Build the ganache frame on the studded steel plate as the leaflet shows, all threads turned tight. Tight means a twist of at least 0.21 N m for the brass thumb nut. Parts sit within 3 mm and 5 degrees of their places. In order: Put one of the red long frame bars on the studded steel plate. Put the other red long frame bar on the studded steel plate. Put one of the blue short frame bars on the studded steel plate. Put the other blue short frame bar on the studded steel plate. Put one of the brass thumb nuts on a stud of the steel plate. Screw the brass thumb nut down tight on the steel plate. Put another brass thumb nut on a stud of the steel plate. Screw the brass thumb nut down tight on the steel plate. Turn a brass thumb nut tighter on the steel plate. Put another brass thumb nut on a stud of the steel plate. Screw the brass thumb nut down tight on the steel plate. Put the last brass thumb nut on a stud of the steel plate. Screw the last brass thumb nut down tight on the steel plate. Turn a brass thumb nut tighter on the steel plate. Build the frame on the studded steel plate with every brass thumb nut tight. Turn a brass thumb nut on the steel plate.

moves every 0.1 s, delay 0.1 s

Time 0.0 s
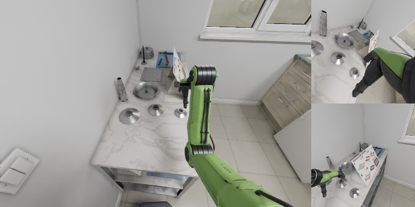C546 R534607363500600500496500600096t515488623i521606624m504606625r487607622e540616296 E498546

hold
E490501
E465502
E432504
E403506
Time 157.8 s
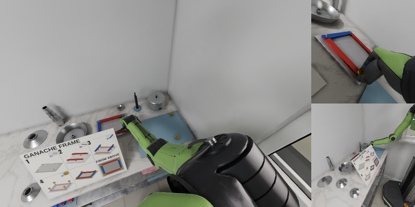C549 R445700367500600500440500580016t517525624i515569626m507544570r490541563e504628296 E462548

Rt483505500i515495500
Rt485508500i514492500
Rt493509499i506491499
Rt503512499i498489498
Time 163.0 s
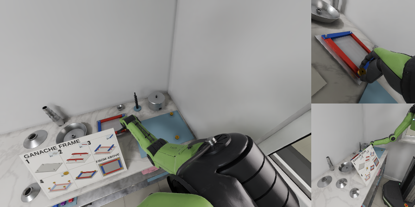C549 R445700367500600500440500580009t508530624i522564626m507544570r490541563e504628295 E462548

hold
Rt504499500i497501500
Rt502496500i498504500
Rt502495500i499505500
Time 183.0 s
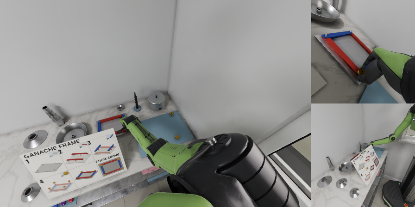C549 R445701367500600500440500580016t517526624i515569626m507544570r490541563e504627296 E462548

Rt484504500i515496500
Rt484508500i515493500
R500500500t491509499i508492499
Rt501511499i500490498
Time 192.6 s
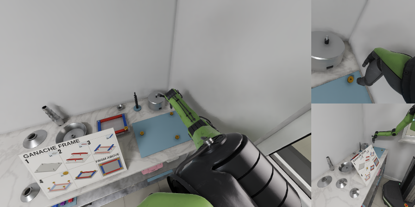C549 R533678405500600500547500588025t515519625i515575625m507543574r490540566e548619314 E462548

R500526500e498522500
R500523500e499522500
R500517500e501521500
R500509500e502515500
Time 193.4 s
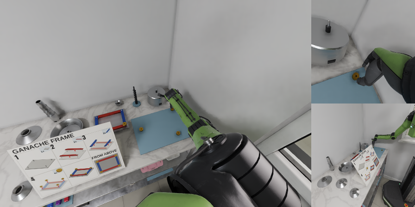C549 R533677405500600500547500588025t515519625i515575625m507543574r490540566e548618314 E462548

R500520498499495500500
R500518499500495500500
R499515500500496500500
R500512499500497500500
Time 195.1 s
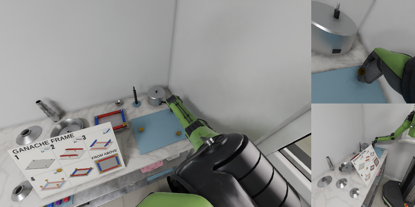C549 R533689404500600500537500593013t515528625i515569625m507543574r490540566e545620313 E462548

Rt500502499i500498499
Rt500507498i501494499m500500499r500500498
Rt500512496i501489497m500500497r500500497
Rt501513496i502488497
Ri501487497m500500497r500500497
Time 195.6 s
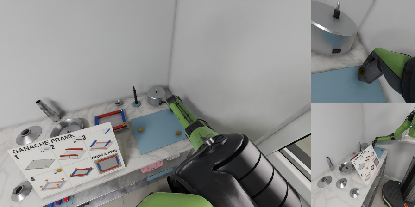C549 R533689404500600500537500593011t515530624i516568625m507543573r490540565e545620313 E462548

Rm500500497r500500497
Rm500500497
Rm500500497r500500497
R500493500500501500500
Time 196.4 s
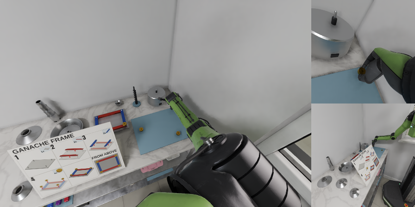C549 R532682404502600499541500591010t515530624i515567625m507543566r490541558e547619313 E462548

R491447501495505496500
R491447504496504497500m500501499r500501499
R493447508499504499500
R494451508500503500500
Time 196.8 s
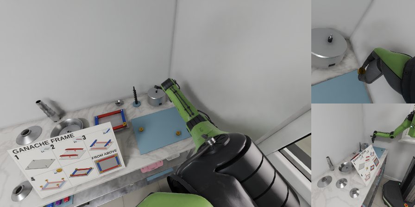C549 R529659405507599493548503588010t515530624i515567625m507544564r490542557e546615319 E462548

R495458506500503500500
R496467504
R497476503500501500500
R499486501500501500500
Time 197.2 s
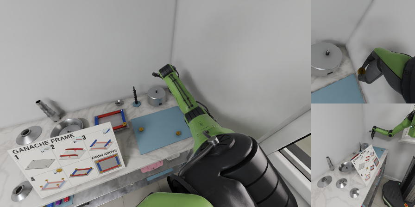C549 R527641408506600493552503586011t515530624i515567625m507544563r490542556e544609324 E462548

R500494501
R500499500
hold
hold
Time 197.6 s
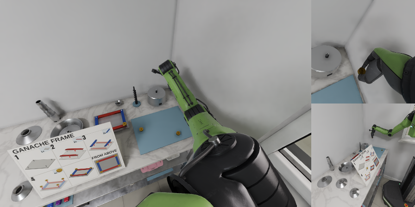C549 R527637408506600493552503585011t515530624i515567625m507544563r490542556e543608326 E462548

R499500500500500500500 B500500502
B500500512
B500500526
R498499500 B500500540
R497499499 B500500551
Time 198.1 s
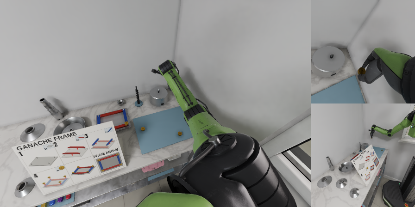C549 R527638408505600493552504585011t515530624i515567625m507544563r490542556e543608326 E462548

B500500561
R499500499 B500500568
R499500500500500500500 B500500572
B500500574
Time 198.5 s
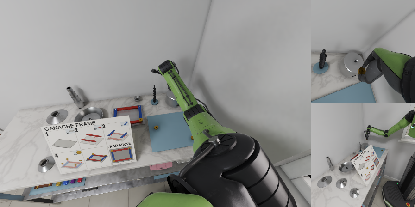C549 R526637408505600493552504585011t515530624i515567625m507544563r490542556e543608326 E462548

B500500575
B500500572
B500500567
R500499499 B500500558
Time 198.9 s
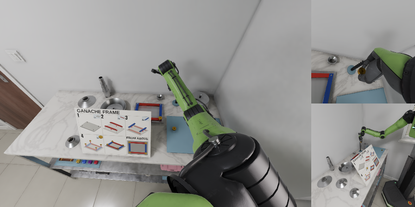C549 R526638408505600492552504585011t515530624i515567625m507544563r490542556e543608326 E462548

B500500548
R501499500 B500500537
B500500524
R501500500 B500500510
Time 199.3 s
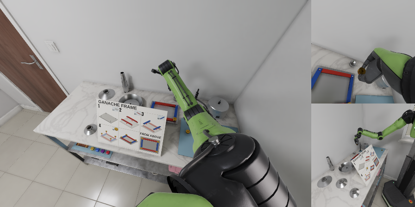C549 R527637408505600492552504585011t515530624i515567625m507544563r490542556e543608326 E462548

R502500500
hold
hold
hold
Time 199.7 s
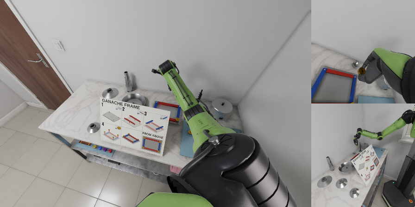C549 R527637408506600492552504585011t515530624i515567625m507544563r490542556e543608326 E462548

hold
R508509502501504501500
R517519504502508501500t500511497i502487496m500501499r500501500
R528528505503512502500
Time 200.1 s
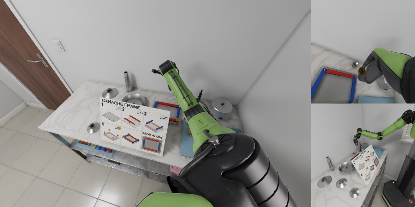C549 R528639408505600493554503584011t515530624i515567625m507544563r490542556e544608326 E462548

R534533505504515502500
R533531503504514502500
R529525502503512501500
R522517500503509501500
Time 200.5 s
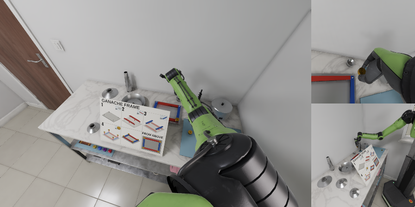C549 R541652411501600497570501572011t514529624i515566625m507545562r490543556e548609324 E462548

R514511499502506500500
R507505499t502512497
hold
hold
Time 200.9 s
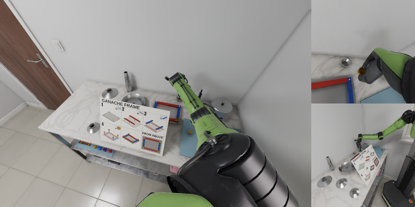C549 R547658411500600500576500565012t514529624i515566625m507545562r490543556e550609323 E462548

hold
hold
R500500500
R500504500e500505500
R500512500e500512500
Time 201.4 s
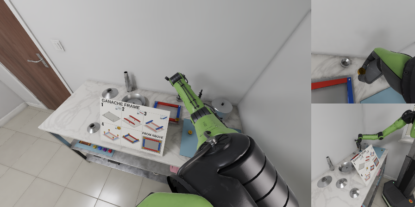C549 R548658411500600500576500565012t515529624i515566625m507545562r490543556e550609323 E462548

R500520500e500519499
R499525500e500522499
R499527500e499524499
R499525500e500523499
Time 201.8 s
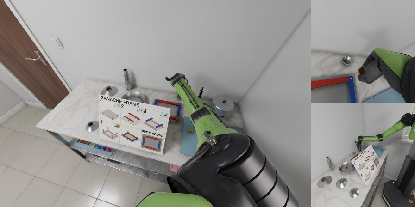C549 R548658411500600500576500565012t515529624i515566625m507545562r490543556e550609323 E462548

R499523500e500522500
R499522500e500522500
R500518500e501521500
R500510500e501515500
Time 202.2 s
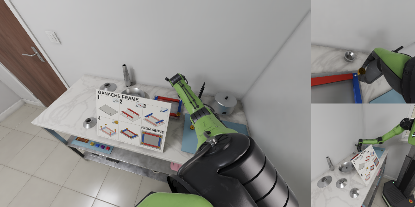C549 R548659411500600499576500565012t515529624i515566625m507545562r490543556e550609323 E462548

hold
hold
hold
hold
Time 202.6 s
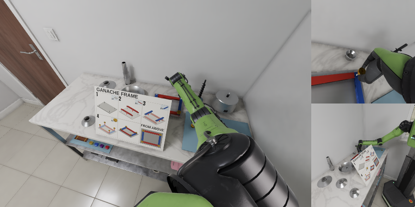C549 R548657411500600500576500565012t515529624i515566625m507545562r490543556e550609323 E462548

hold
R499504501501499500500
R499507501501498500500
R500508500500498500500
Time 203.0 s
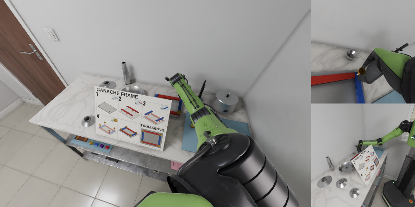C549 R547659411500600500575500566012t515529624i515566625m507545562r490543556e551609323 E462548

R500507500
R499505500500499500500
R499502500
hold
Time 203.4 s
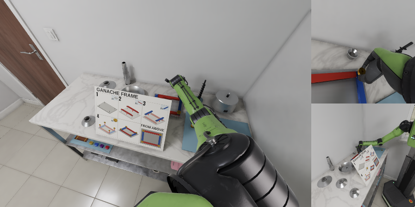C549 R547661411500600500574500567012t515529624i515566625m507545562r490543556e550609322 E462548

hold
R500501500
hold
R500502500500499500500
Rt503513497i502489497
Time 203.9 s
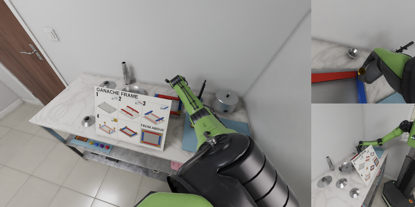C549 R548662411500600500574500567012t515529624i515566625m507545562r490543556e550609322 E462548

R500502499
R500502499
R500502499500499500500
R500502500
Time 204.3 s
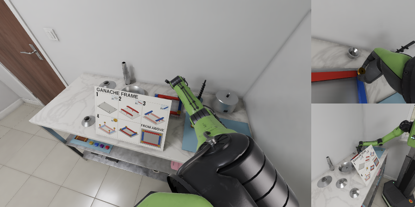C549 R548663411500600500573500568012t516529624i515566625m507545562r490543556e550610322 E462548

R499502500
R499501500
hold
hold
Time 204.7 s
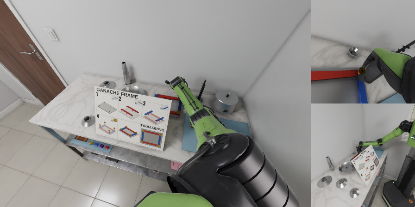C549 R548664411500600500573500569011t516530624i515567625m507545562r490543556e550610322 E462548

Rt501506498i501494498m500500501r500500501
Rt500496500i500504500m500500502r500499502
Rt499495500i502505500m500500503r500499503
R500500500t493497500i507503500
Rt487502500i513498500m500500502r500500502
Rt484506500i514493500m500499502
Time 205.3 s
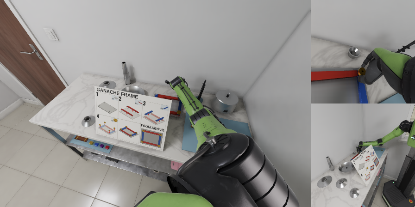C549 R548664411500600500573500569018t512526624i520571625m507545565r490542559e550610322 E462548

R500500500t489508500i510492500r500500502
Rt498510500i502491499m500500502
Rt507512499i496489498
Rt510513499i493487497
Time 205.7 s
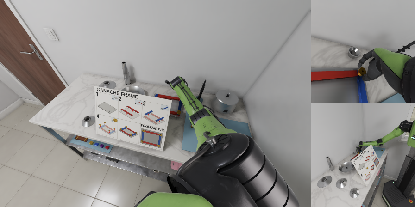C549 R548664411500600500573500569004t500534625i531561625m507545567r490542561e550610322 E462548

Rt511508499i494492498m500500501
Rt511508499r500500501
Rt512508499i495493497
Rt512509498i494492497
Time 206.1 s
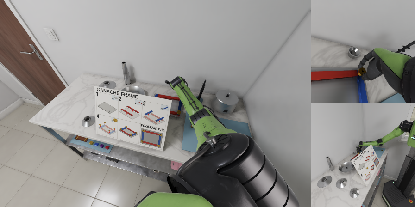C549 R548664411500600500573500569004t503534625i527561625m507545569r490542562e550610322 E462548

Rt513510497i494492496
Rt513511496i493491496
Rt513512496i494490496
Ri494489497
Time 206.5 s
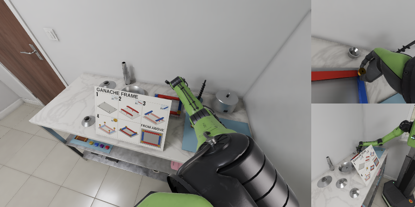C549 R548664411500600500573500569010t510530625i521565625m507545569r490542562e550610322 E462548

Rt509514496
Rt504500499i498501500
Rt502496499i499504500
Ri500505500
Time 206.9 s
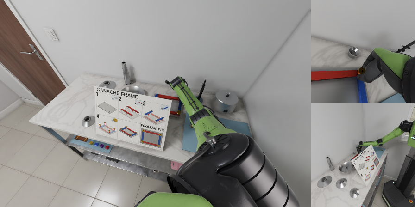C549 R548664411500600500573500569012t517529625i515568625m507545569r490542562e550610322 E462548

Rt496497500i504503500
Rt488500500i510500499
Rt483505500i515495499
Rt484508500i514493500m500500501
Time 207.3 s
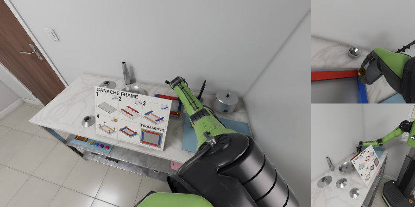C549 R548664411500600500573500569017t510526624i521570625m507545569r490542562e550610322 E462548

Rt493509500i507492500
Rt503511500i498489499
Rt510513499i493487497
Rt512509499
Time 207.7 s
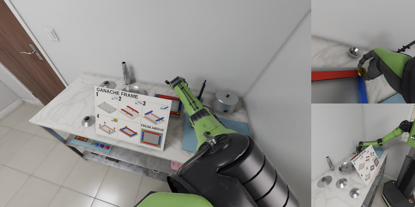C549 R548664411500600500573500569003t500535625i530560625m507545569r490542562e550610322 E462548

hold
Rt512508499i495492497
Rt512508498i494493497
Rt513509497i493493496
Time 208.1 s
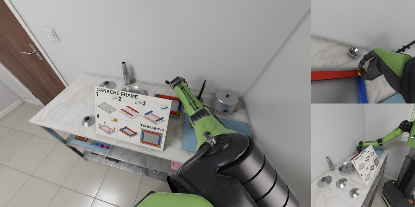C549 R548664411500600500573500569004t503534625i528561625m507545569r490542562e550610322 E462548

Rt513510496i493492496
Rt512511496i493490496
Rt511513496i494489497
Rt510514496
